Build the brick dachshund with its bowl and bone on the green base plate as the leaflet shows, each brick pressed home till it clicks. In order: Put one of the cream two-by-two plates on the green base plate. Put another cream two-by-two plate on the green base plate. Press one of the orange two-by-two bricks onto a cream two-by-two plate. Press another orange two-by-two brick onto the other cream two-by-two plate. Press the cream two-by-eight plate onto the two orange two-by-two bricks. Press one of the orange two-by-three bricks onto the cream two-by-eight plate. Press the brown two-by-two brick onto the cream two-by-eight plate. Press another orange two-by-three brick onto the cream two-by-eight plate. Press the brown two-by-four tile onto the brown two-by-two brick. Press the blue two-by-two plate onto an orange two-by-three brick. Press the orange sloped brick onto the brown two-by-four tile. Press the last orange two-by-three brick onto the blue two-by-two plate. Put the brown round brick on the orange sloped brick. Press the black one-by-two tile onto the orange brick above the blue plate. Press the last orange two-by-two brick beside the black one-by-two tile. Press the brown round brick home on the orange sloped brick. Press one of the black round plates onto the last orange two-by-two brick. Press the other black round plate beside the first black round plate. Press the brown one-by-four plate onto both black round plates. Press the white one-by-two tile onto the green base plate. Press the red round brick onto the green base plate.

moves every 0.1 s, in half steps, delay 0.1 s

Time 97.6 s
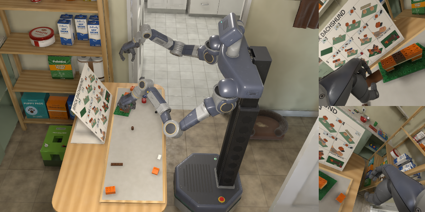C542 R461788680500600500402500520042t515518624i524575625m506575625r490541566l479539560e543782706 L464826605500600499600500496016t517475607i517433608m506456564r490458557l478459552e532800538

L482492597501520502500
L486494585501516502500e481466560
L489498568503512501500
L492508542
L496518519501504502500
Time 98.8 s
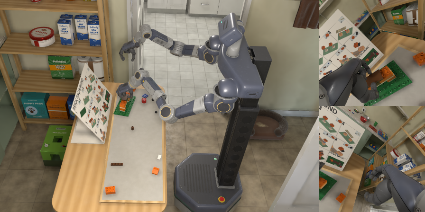C542 R461788680500600500402500520042t515518624i524575625m506575625r490541566l479539560e543782706 L459828630500600499598500479016t517475607i517433608m506456564r490458557l478459552e526791558

L503500493
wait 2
L503498498
hold
L502498496503498501500
L501498494506496501500
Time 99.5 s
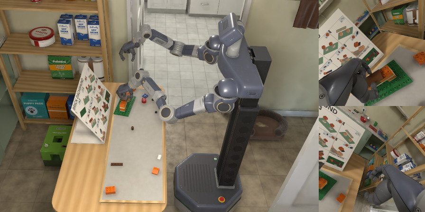C542 R461788680500600500402500520042t515518624i524575625m506575625r490541566l479539560e543782706 L459828629500600500598500480016t517475607i517433608m506456564r490458557l478459552e526792557

L500498493504496499500
hold
L501500497
L502504499
L503504501503500501500
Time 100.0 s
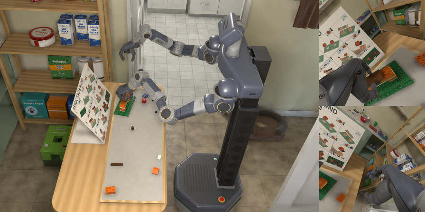C542 R461788680500600500402500520042t515518624i524575625m506575625r490541566l479539560e543782706 L459828629500600502598500482016t517475607i517433608m506456564r490458557l478459552e526792557

hold
L503500498500500500500
hold
Lt500495497
L502502499t500491495i501510496m500500501l501500501
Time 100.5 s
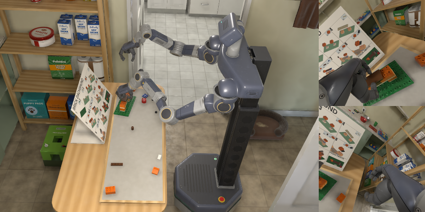C542 R461788680500600500402500520042t515518624i524575625m506575625r490541566l479539560e543782706 L459828629500600503598500482016t517475607i517433608m506456564r490458557l478459552e527793557

L502506499t501485493i503515493
L502514499t501484493i503516493m500500499r500499499l500500499
L502524499
L502532499
L502536499m500499499
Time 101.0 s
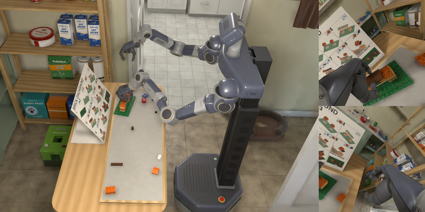C542 R462788680500600500402500520042t515518624i524575625m506575625r490541566l479539560e543782706 L459829629499600503598501482016t517475606i517433608m506456564r490457557l478459551e527793557

L502532499t501485495i503517492r500500499
R499500498
hold
hold
L502512496t501487496i502514494
L502502496t500495499i501506498
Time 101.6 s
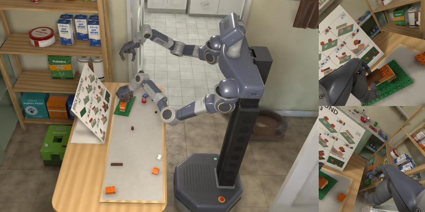C542 R462788679500600500402500520042t515518624i524575625m506575625r490541566l479539560e543782706 L459831629499600503598502482016t517475605i517433607m506455563r490457556l478459551e527794557

L503498498t500501500i500500501
L503496498t500502500i500498500
L503484498t500503500i500498500
L503474498
L503478498i500498500m500500501r500500501l500500501
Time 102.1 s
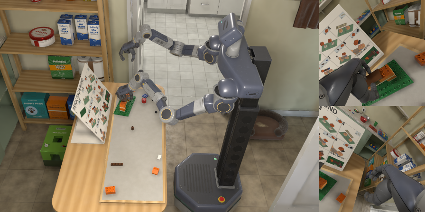C542 R461788680500600500402500520042t515518624i524575625m506575625r490541566l479539560e543782706 L459830629501600503598500482019t517477606i517431607m506455563r490457556l478459551e527794557

Lm500501505r500500503l500500503
Lm500500506r500501503l500501503
Lm500500506r500502506l501502505
Lt500496500i500504500m500501507r500502507l501502506
Lt500495500i500505500
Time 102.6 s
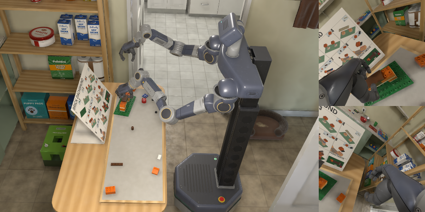C542 R461788680500600500402500520042t515518624i524575625m506575625r490541566l479539560e543782706 L459827629500600503598500482021t517478606i517429607m506455569r490459560l478460555e526793557

L503498498i500505500
Li500505500r500500501
Lt500498500i500505500
Lt500498500i500505500
Lt501497500i501505500
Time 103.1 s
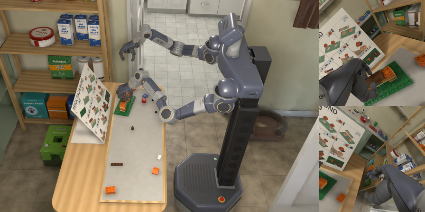C542 R462788680500600500402500520042t515518624i524575625m506575625r490541566l479539560e543782706 L459827629500600503598500482011t517472606i518437608m506457574r490460566l478461560e527793557

Lt501496500i501505500
Lt500496500i500505500
Lt500496500i501505500
Lt500497500i501505500
Lt500497500i501505499
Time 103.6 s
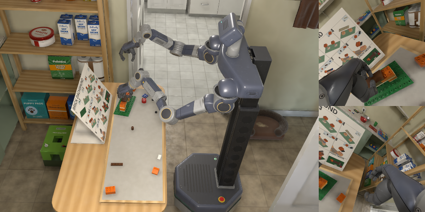C542 R462788680500600500402500520042t515518624i524575625m506575625r490541566l479539560e543782706 L459827629500600503598500482002t518467606i519444608m506457574r490460566l478461560e527793557

Lt500497500i500503500
Lt500496500
Lt500496500
L503498498t500496500
Lt500495500
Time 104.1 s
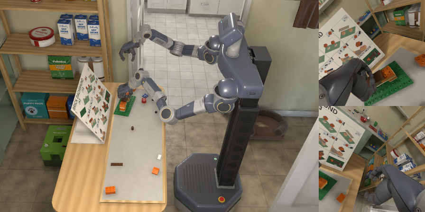C542 R462788680500600500402500520042t515518624i524575625m506575625r490541566l479539560e543782706 L459827629500600503598500482000t518462607i519448608m506456574r490460566l478461560e527793557

Lt500499499i500502499
Lt500498498i500504498m500500498r500500498l501499499
Lm500500497r500500497l501500498
Li501503498m500500497r500500497l501500497
L503500498m500500497r500500497
Lm500500497r500499498l500499498
Lr500499498
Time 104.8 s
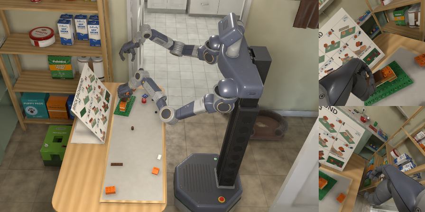C542 R462788680500600500402500520042t515518624i524575625m506575625r490541566l479539560e543782706 L459827629500600503598500482000t517460606i520449608m506456571r490460562l479461557e527793557

L502500499l500499499
L502506499
L502514499t500498499i500502499
L503520498t500499499
L503522498i500501499e502502499
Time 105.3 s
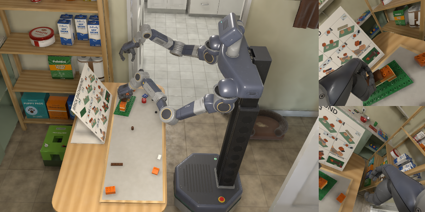C542 R462788680500600500402500520042t515518624i524575625m506575625r490541566l479539560e543782706 L459829629500600503598501482000t517461606i520450607m506456569r490459561l479460555e527793557

L503530498t500497498i500502499
L503534498t501494498i501504498m500500499r500499499l500500499
L505534497t501493498i501506498m500500497r500499498l500500498
Lr500499497
Li500506499m500500497l500499498
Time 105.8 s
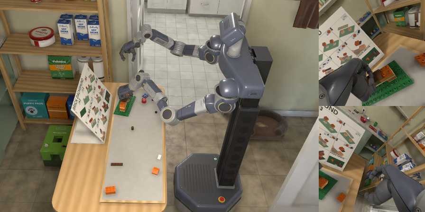C542 R462788679500600500402500520042t515518624i524575625m506575625r490541566l479539560e543782706 L459829629498600504598502482000t517460604i521450605m506456567r490458559l478460554e527794556

Lr500499498l500499498
L505528497i500505499m500499498
L504512495t501499501i500498501m500500501r500500501l501501501
L504492495t500510503i498486503m500501505l501503503
L506472498t499517503i497481502m500502507r500501505l500501504
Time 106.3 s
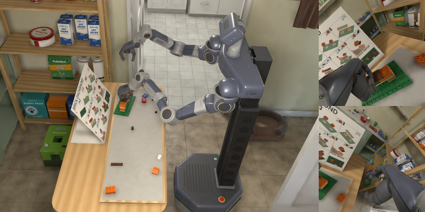C542 R462788680500600500402500520042t515518624i524575625m506575625r490541566l479539560e543782706 L459829629500600503598501482000t517461605i520449605m506456565r490458558l479459553e527793557

L515460507500504500500t499516502i497482501m500500507l500501503
L543472526500514500500t500510501i499489500m500499505
L567494544498524501500t500505499r500500502l500500502
L577508554497530499500t500502499i500498500e506510508
L575514555497532499500r500500502l501500502e506508508
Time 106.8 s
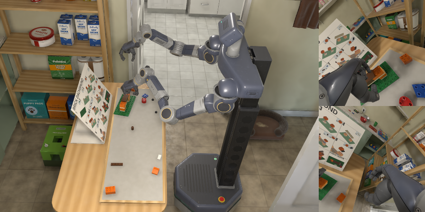C542 R462788680500600500402500520042t515518624i524575625m506575625r490541566l479539560e543782706 L469824636500600502595501470023t517479607i517427607m506456574r490458563l478461557e527793558

L574520553498534501500l501500502
L571526550498534501500r500500502
L561532543500528500500r500501501l500500501
L550538533500522500500
L537536525500516500500r500501501
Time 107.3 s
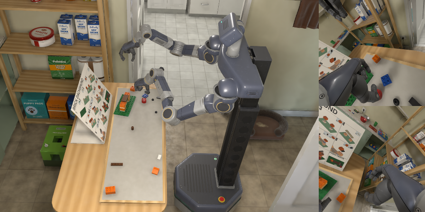C542 R462788680500600500402500520042t515518624i524575625m506575625r490541566l479539560e543782706 L487832650500600500583500444023t517480606i517427607m506456574r490459565l479461559e530797560

L526528516500508500500
L513516508500504500500
hold
hold
hold
L501508497t500499500i500501500
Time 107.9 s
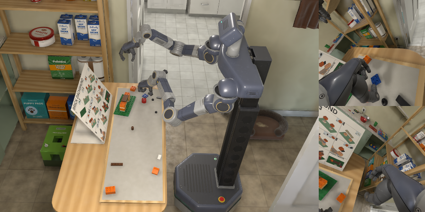C542 R461788680500600500402500520042t515518624i524575625m506575625r490541566l479539560e543782706 L491837653500600500579500438023t517480606i517427607m506456574r490460566l479461559e532800562

L498518497t500496499i500504499m500500499r500500499l500500499
L495522496t500499500i500501500m500500501r499500500l501500500
L498522497t500497499i500503499m500500499r500500499l500500499
L502516499t500500501i500501500m500500501r500500501l500500501
L503510498t500497500i500503500m500500499r500500499l500500499
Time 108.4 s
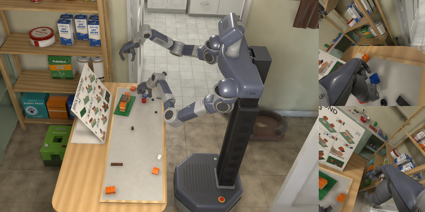C542 R461788680500600500402500520042t515518624i524575625m506575625r490541566l479539560e543782706 L490842653500600500579500439019t517477606i517429607m506456574r490460566l479461559e533802562

Lt500500501i500499501m500500501r500500501l500500501
L501500497
Lt500501500
hold
Lt501496500i500504500
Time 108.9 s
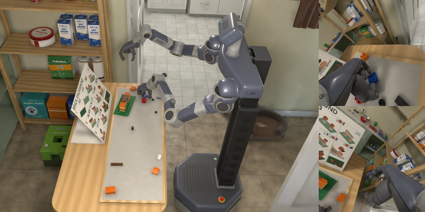C542 R462788680500600500402500520042t515518624i524575625m506575625r490541566l479539560e543782706 L490843653500600500579500439018t517476607i517429608m506456574r490460566l478461560e533802562

Lt501495500i500505500
Li501505500
Li500505500
Lt500499500i500505500
Lt500502500i500501500
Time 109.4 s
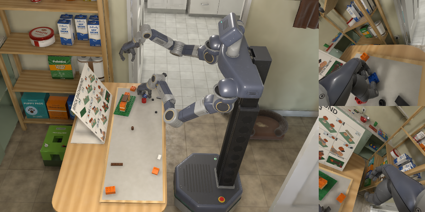C542 R462788680500600500402500520042t515518624i524575625m506575625r490541566l479539560e543782706 L490843653500600500579500439011t517472607i517435608m506456574r490460566l478461560e533802562

Lt500498499i501503499m500500498r500500498l500500498
Lt500496498i501505498m500500497r500500497l501500497
Lt500497500i500503500m500500501r499500500l501500500
Lt500499500i499500500m500500502r500500501
Lt500497499i500503499m499500500r500499500l500500501
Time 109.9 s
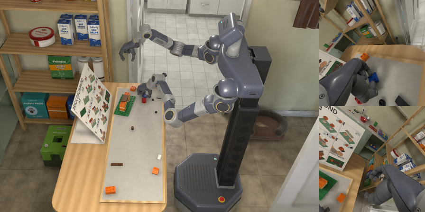C542 R462788680500600500402500520042t515518624i524575625m506575625r490541566l479539560e543782706 L490843653500600500579500439008t517471606i518439608m506457574r490460565l479461559e533802562

Lt501496498i501504498m500500497r500500497l500500497
L502496499r500500497
L502478499m500500497r500500497
L498456497503498501500m500500497r500500497l501499498e486480500
L479442488502486499500t500497498m500500497l501499498
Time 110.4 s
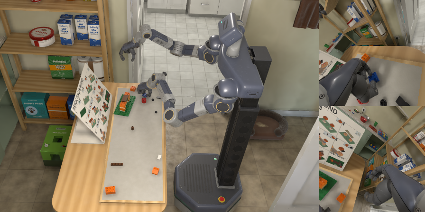C542 R461788680500600500402500520042t515518624i524575625m506575625r490541566l479539560e543782706 L490840653500600500579500439007t518470606i518438608m506456570r490460562l479461556e533802562

L456438479500476500500m500500497r500500497l501499498
L442448472500470500500m500500497l500500498
L433460471500466500500m500500497r500499497l500500498
L431468470500466500500
L432474469498466501500m500499497l500499499
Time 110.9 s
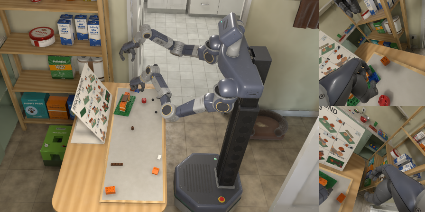C542 R461788680500600500402500520042t515518624i524575625m506575625r490541566l479539560e543782706 L476827647500600501592500460007t518469606i518438608m506456565r490459558l479460553e528794564

L438480470498472501500
L448488475501478502500r499499499l500499499
L467506484501486502500e495486506
L487518492
L498514497r500499499
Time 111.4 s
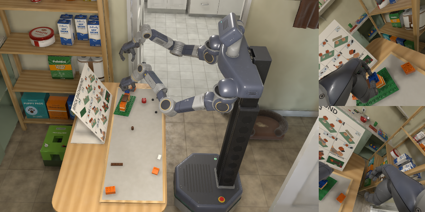C542 R462788680500600500402500520042t515518624i524575625m506575625r490541566l479539560e543782706 L462825642500600500598500480008t518469606i518438608m506455563r490458556l478459551e526787567

hold
hold
hold
hold
L501500494500502500500
L502502492500506500500
